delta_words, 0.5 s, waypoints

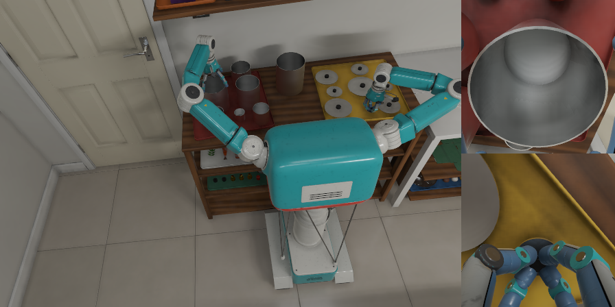R 548 1234 1129, 0 100 0, -100 0 -6, 7, tips 0 -11 122, 10 0 122, 0 10 122, -11 0 122. L -205 1088 1248, -1 100 -1, -52 -1 -86, 126, tips 0 80 119, 80 0 119, 0 -79 119, -80 0 119. Base. Camera 1267, -9 80 59, 99 11 0

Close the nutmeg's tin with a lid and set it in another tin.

R left 19 up 20 away 44 close 7t500518488i475500481m500473479r527500480 L up 4t500500500i500500500m500500499r500500500 B500500500
